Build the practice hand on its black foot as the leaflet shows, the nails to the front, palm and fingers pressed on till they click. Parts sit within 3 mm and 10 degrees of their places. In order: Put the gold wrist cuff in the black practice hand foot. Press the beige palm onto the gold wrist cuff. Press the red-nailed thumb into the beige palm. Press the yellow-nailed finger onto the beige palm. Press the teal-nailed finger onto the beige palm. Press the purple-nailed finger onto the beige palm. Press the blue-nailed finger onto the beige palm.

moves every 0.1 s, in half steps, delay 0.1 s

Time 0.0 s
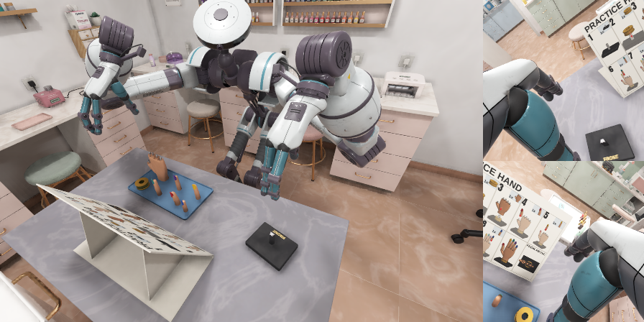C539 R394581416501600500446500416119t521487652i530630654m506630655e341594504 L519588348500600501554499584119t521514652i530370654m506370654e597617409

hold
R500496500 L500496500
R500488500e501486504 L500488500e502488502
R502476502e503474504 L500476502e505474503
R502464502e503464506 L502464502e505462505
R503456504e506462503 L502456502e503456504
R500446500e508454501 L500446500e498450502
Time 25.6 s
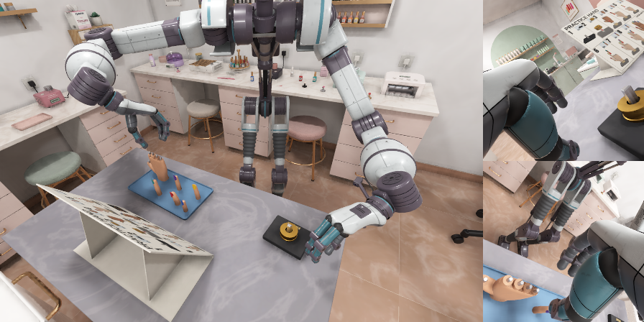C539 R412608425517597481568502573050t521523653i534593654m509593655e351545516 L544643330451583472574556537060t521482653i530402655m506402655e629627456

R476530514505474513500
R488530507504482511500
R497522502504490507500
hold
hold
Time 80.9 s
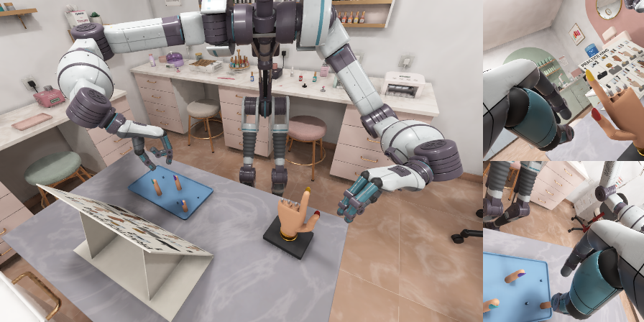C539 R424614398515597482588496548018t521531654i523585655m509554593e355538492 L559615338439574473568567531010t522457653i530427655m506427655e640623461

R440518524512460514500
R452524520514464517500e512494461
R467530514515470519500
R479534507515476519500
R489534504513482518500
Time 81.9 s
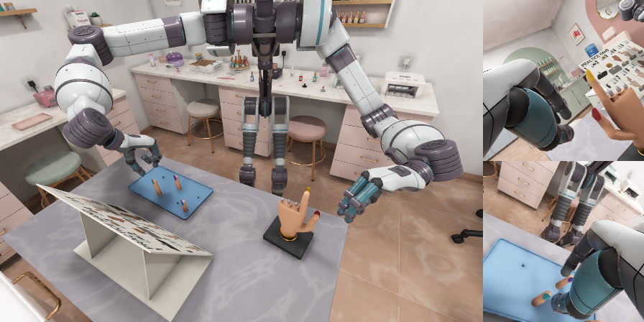C539 R410624404500600500564500577018t521531654i523585655m509554593e360539480 L559615338439574473568567531010t522457653i530427655m506427655e640623461

hold
R500506500496504497500
R498514501494510494500
R497522502490516490500
R497526502486520487500
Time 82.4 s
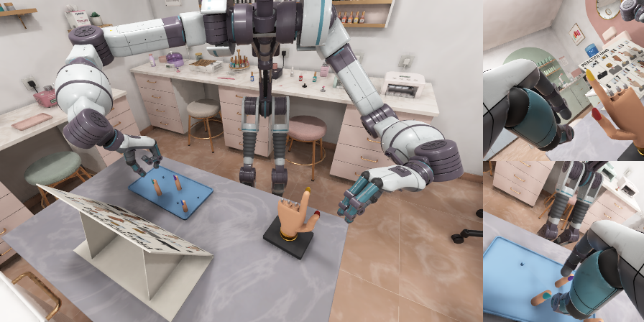C539 R410626404503600497567500574018t521531654i523585655m509554593e359540481 L559615338439574473568567531010t522457653i530427655m506427655e640623461

R497528502485522485500
R497530504485524485500
R499542503487520489500
R499556503491514491500e495512519
R498560501e500510500
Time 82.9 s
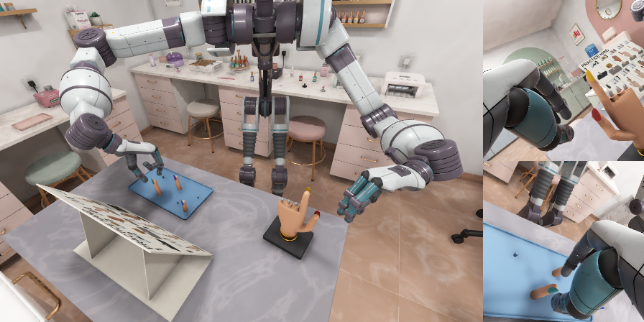C539 R410635404511598485579500561018t521531654i523585655m509554593e356543491 L559615338439574473568567531010t522457653i530427655m506427655e640623461

R499550498496502497500
R500530500
R501512502
hold
hold
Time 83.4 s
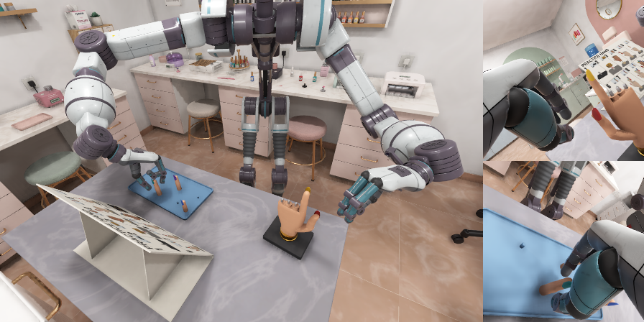C539 R410643404513598483580500560018t521531654i523585655m509554593e356546491 L559615338439574473568567531010t522457653i530427655m506427655e640623461

hold
R499502498t500504499i500498500
R497504499t500507499i500495500
Rt500510500i501492500
R500502500t500510500i501490500
Rt501500500i500498500
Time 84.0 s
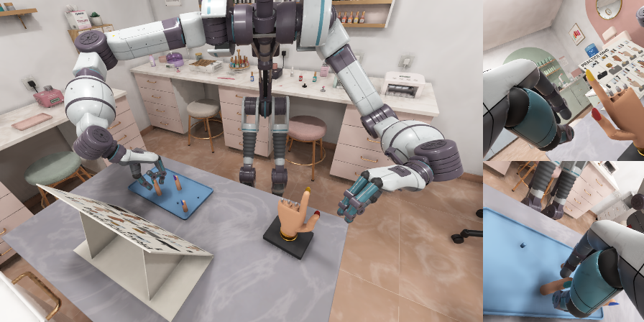C539 R410644404513598483580500560009t521538653i523580655m509554593e356546491 L559615338439574473568567531010t522457653i530427655m506427655e640623461

Rt501503499i501495499m500500498
Rt501507497i501492497m500499496
R500498500t501510497i502490497
R500484500m500500496
R500468500i501492498m500500496
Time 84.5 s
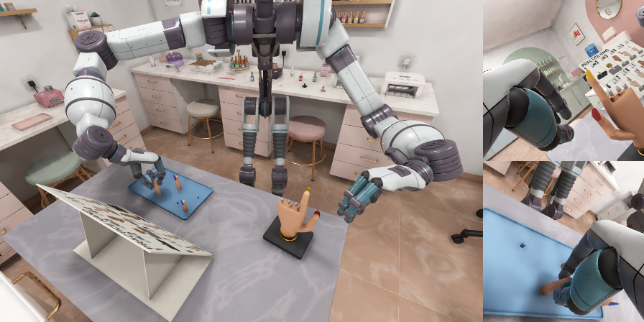C539 R410644404513598483580500560001t522542652i524574654m509553589e356546491 L559615338439574473568567531010t522457653i530427655m506427655e640623461

R500462500m500500496
R500466500m500500496
R499480498
R499492498t501508498m500500496
R500500500
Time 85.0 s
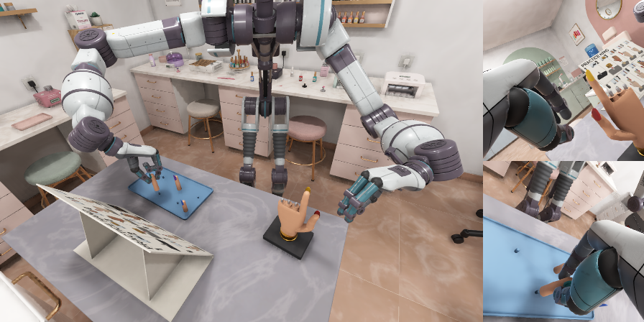C539 R410636404513598483580500560002t522542652i524574654m509554583e355544493 L559615338439574473568567531010t522457653i530427655m506427655e640623461

hold
Rm500501498
R503492501500504500500
R508476498500512500500
R522468490500522500500m500501499
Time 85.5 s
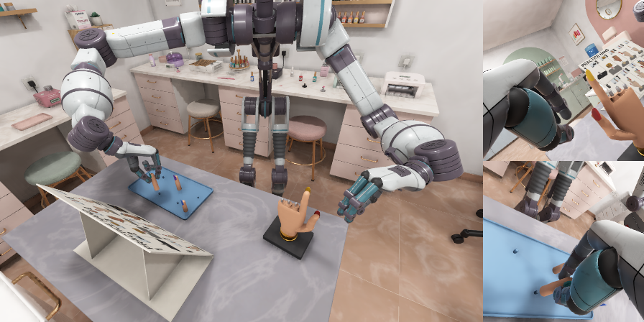C539 R410635404513598483581500558002t522542652i524574654m509555579e355544493 L559615338439574473568567531010t522457653i530427655m506427655e640623461

R542470481500532500500
R559476474499538498500e500492500
R564476471499540498500e500490500
R565476473499540498500e500490500
R566478474499542498500e501494497
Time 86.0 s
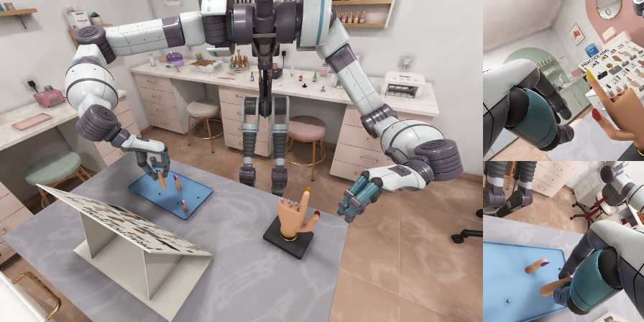C539 R422628399507598480595500532002t522542652i524574654m509555578e355542495 L559615338439574473568567531010t522457653i530427655m506427655e640623461

R565478473497542499500e499490498
R562478472496542497500e500488496
R562476472496542497500
R563476474498542497500
R565476473499542498500
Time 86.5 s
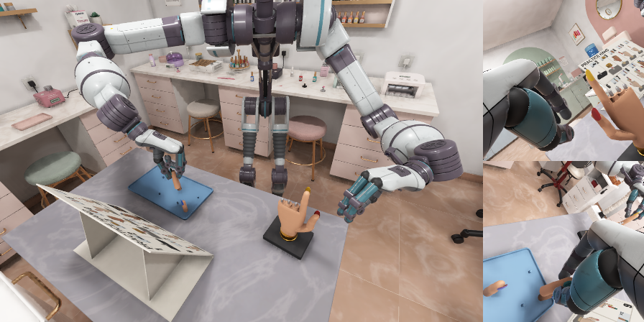C539 R437623392499598479600500496002t522542652i524574654m509555578e355539493 L559615338439574473568567531010t522457653i530427655m506427655e640623461

R563478474499540498500
R565478473496540497500
R564478471496542497500e512478464
R566478470497542499500
R566476470498542501500
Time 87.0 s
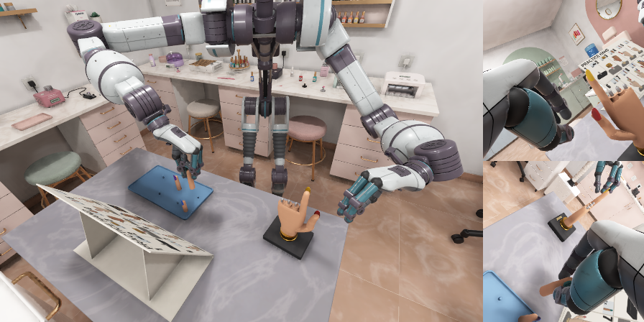C539 R453618385493598480592499461002t522542652i524574654m509555578e358536485 L559615338439574473568567531010t522457653i530427655m506427655e640623461

R567478472497540499500
R567476469497540499500
R567476469497542499500
R569476468497542499500e540502425
R567476469497542499500e545500422
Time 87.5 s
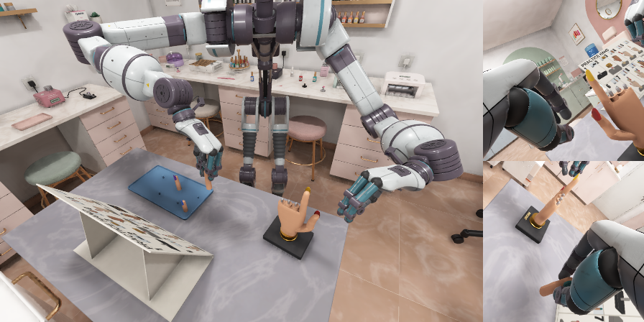C539 R469612378486598484572499431002t522542652i524574654m509555578e364534470 L559615338439575473568567531010t522457653i530427655m506427655e640623461

R569474468498542501500e551500419
R567478469498542501500e559504414
R566476467498542501500e566500413
R563482469498542501500e571500414
R565474468498542501500e577496416
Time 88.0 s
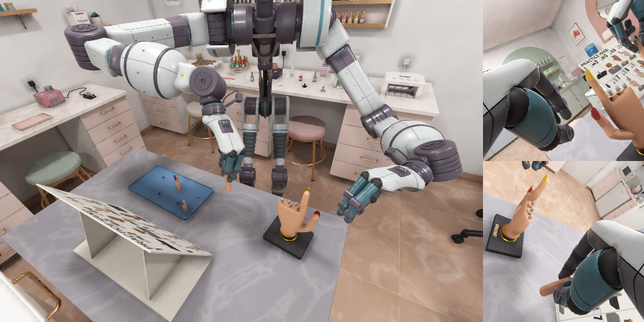C539 R485607371482598490543499410002t522542652i524574654m509555578e377535449 L559616338439575473568567531010t522457653i530427655m506427655e640624461

R564478471498542501500e583494419
R562480472498542501500e587494422
R561478470498542501500e590492427
R562482472501542502500e595494428
R563478469499542503500e598494434
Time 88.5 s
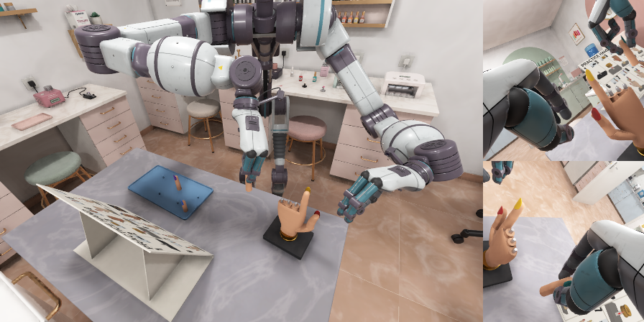C539 R501602364480598497508498400002t522542652i524574654m509555578e397533430 L559615338439575473568567531010t522457653i530427655m506427655e640623461

R563478469499542503500e601494439
R563480469498542501500e601496443
R564480471498542501500e602496449
R564478471498542501500e603498454
R564474471501540502500e606486461
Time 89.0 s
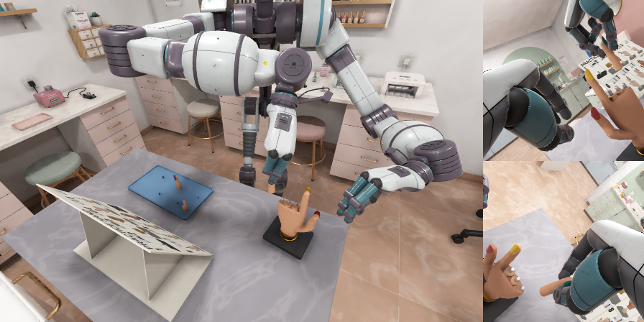C539 R516596357481598504472498404002t522542652i524574654m509555578e421533416 L559615338439575473568567531010t522457653i530427655m506427655e640623461

R560488471501540502500e605474466
R553498475498538501500e595464474
R538518481498534501500e577470482
R517532490500526500500e551486489
R504526495500516500500e529494495
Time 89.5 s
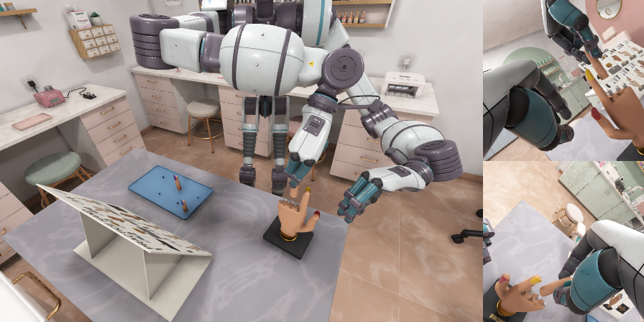C539 R529596352483598510443499418002t522542652i524574654m509555578e445527408 L559615338439574473568567531010t522457653i530427655m506427655e640623461

R498518501e508506498
Re502504499
hold
hold
hold
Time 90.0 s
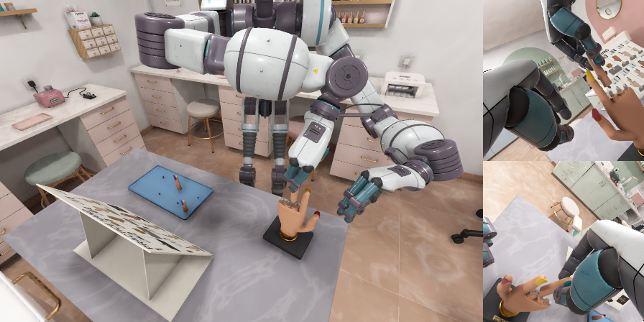C539 R529599351483598511439499421002t522542652i524574654m509555578e449527408 L559615338439574473568567531010t522457653i530427655m506427655e640623461

hold
R505510497498502501500
R509522495497506499500
R510526497
R503520498498502501500
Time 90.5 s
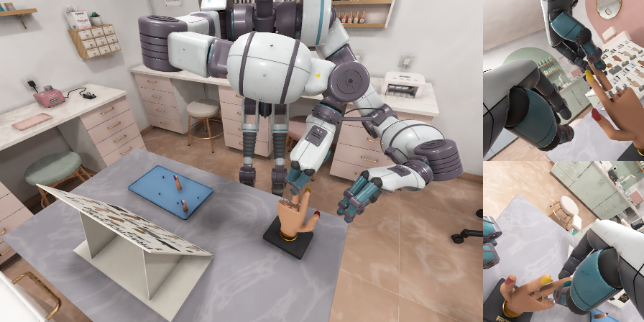C539 R530602351484598511437498422002t522542652i524574654m509555578e450528407 L559615338439574473568567531010t522457653i530427655m506427655e640623461

R500510500
hold
hold
hold
hold
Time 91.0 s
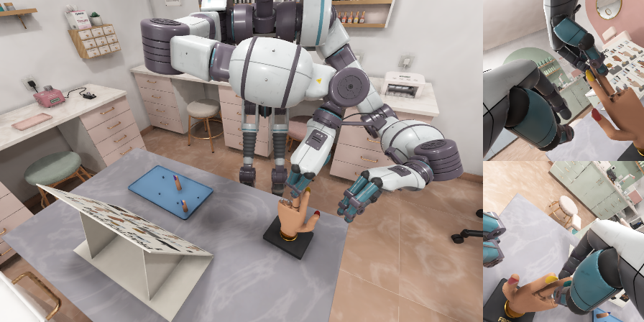C539 R530604351483598510437497423002t522542652i524574654m509555578e451530407 L559615338439574473568567531010t522457653i530427655m506427655e640623461

R500506500t502511497i502489496
R500512500i502488496
R500516500
R500512500
R500510500
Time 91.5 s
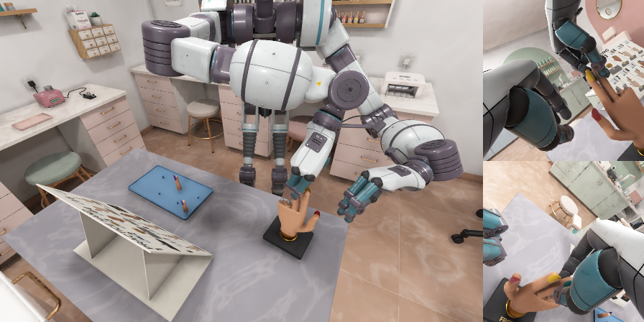C539 R531605351483598510437497423002t522542652i524573654m509555578e451531407 L559615338439574473568567531010t522457653i530427655m506427655e640623461

hold
R500504500
R500500500
hold
R500500500
hold
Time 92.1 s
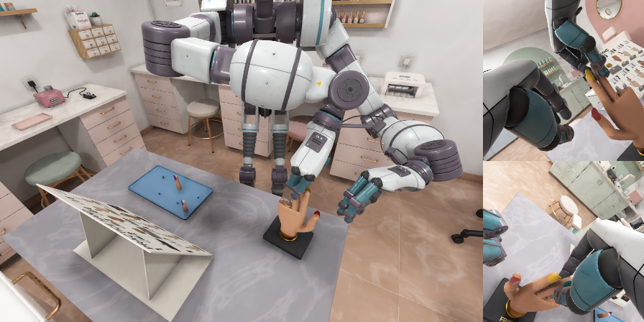C539 R531605351483598510437497423002t522542652i524573654m509555578e451531407 L559615338439574473568567531010t522457653i530427655m506427655e640623461

hold
R500502500
Rt502509498i501491498
R500504500t501503499i501497499
Rt500499500i500500499
Ri500501500
Rt500499500
Rt500499500i500501500
R500502500t500497500i499502500
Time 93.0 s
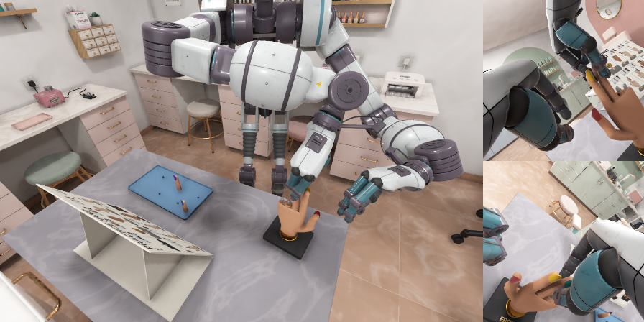C539 R531606351483598510437497423005t521541652i524576654m509555578e451532407 L559615338439574473568567531010t522457653i530427655m506427655e640623461

Rt500494500i499506500m500499503
Rt500494500i499506500m500499505
Rm500499510
R500488500500498500500t500497501i499503501m500501506
R498466501500494500500t500497501i499503501m500500504e490474503
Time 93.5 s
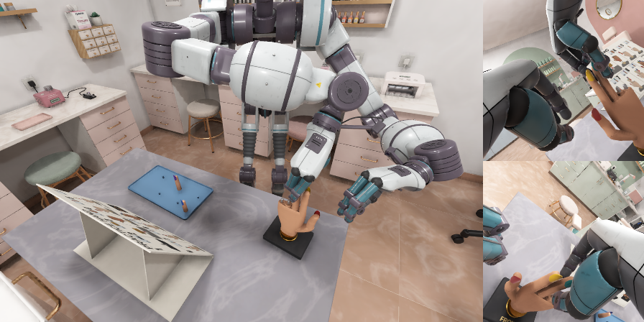C539 R531606351483598510437497423014t521534652i523582654m509554584e451532407 L559615338439574473568567531010t522457653i530427655m506427655e640623461

R495442503500484500500i500502500m499500503e476456507
R488430507499472498500m499500503e458448512
R478442514499464498500m500500503
R466468521498460497500m500500503
R457498526500458496500
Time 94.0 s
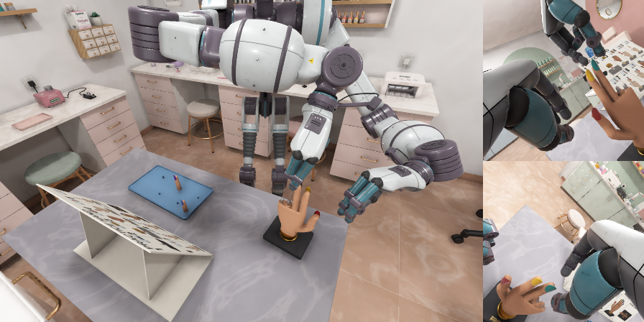C539 R529593352482598506451496413018t521532653i523585655m508554590e444522409 L559615338439574473567567531010t522457653i530427655m506427655e640623461

R454510528500458496500
R454510528501458497500e408496536
R456512527500460496500e410498539
R456512527500460496500
R456512527500458496500
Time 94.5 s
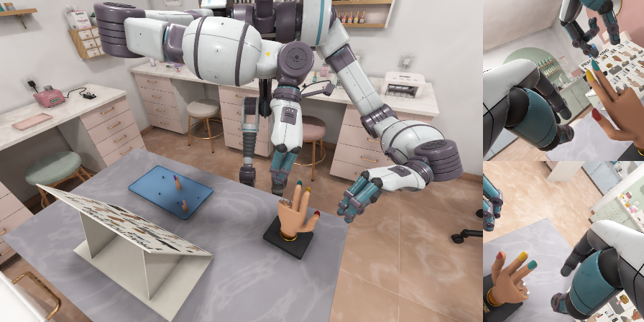C539 R518594358483599499485496401018t521531653i523585655m508554592e421521417 L559615338439574473568567531010t522457653i530427655m506427655e640623461

R456512527500458496500
R455512525500458496500
R455514525502460495500e416508559
R455512525502460495500
R457512526500458496500
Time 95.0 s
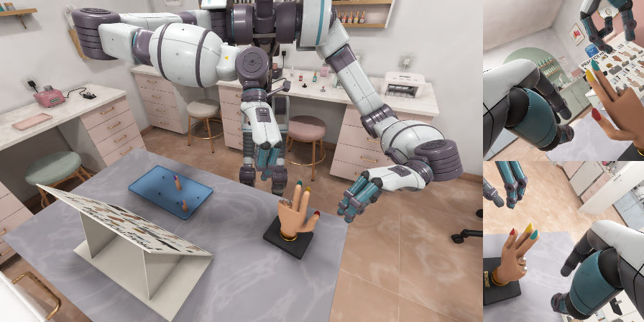C539 R507597365487599493521496402018t521531653i523585655m508554592e399524430 L559615338439574473568567531010t522457653i530427655m506427655e640623461

R456514527500458496500
R455512525500458496500
R454512524502458495500
R454514524503458496500e444498564
R452514525503460496500e451494560
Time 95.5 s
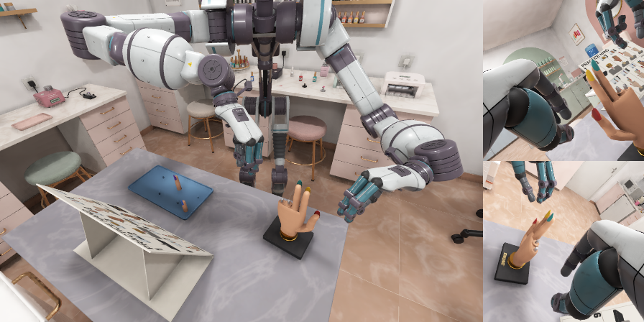C539 R496600371494599488555494417018t521531653i523585655m508554592e381526446 L559615338439574473568567531010t522457653i530427655m506427655e640623461

R453514526501460497500e458492556
R451516527503460496500
R450512526503458496500
R449512524503458496500
R449516524502458499500
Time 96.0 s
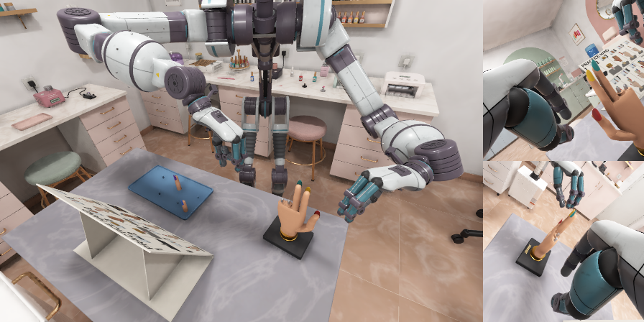C539 R485603378500599487581493441018t521531653i523585655m508554592e370525460 L559615338439574473568567531010t522457653i530427655m506427655e640623461

R452516525503460501500
R452516525503460501500
R452514525504458500500
R450514526504458503500
R453514526502458503500
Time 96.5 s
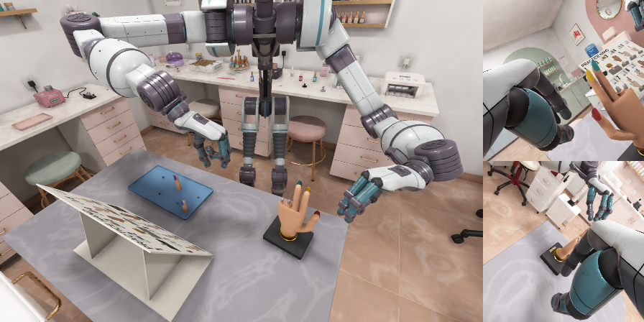C539 R473606385505599488596493474018t521531653i523585655m508554592e364530470 L559615338439574473568567531010t522457653i530427655m506427655e640623461

R455514525499458503500e493516516
R457514526497458502500
R456514524494460501500
R457516526494460501500
R456514524491460500500
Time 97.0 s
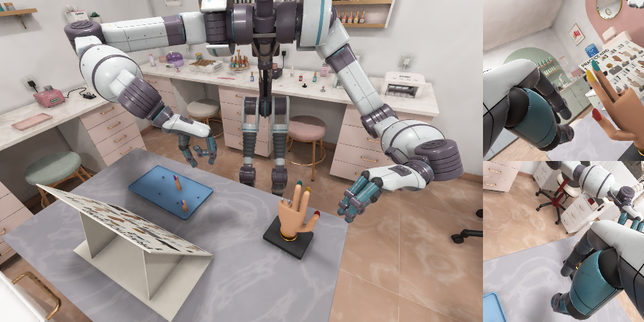C539 R462609391507599486599494510018t521531653i523585655m508554592e361535475 L559615338439574473568567531010t522457653i530427655m506427655e640623461

R456512524493458499500
R457512526496458500500e496506509
R456512524498458501500e500502500
R457512522499458503500e501500497
R457512522502458503500e504502491
